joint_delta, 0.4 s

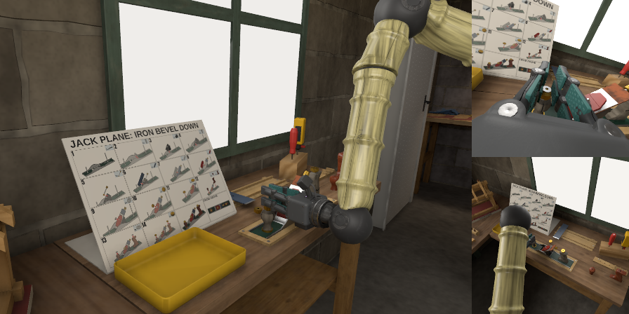R joints 114 2 24 107 -134 -97 -23, 823 -177 107, 76 -64 -6, -64 -76 1, 16. Torso joints 680. Base. Camera 773 658 426, 16 -95 -26, -98 -18 3

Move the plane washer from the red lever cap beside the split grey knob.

R494497498496499500504510 B500500500
